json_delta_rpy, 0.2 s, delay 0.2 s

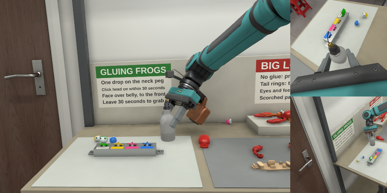R 562 188 870, -22 64 -74, 95 32 0, 47. Camera -199 451 1122, 95 -24 -20, -25 -97 -5

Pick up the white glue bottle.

{"arm": {"position": {"x": 8.4, "y": 22.3, "z": 8.5}, "rotation": {"roll": -11.7, "pitch": -5.5, "yaw": 8.9}, "grip": 0.40}}
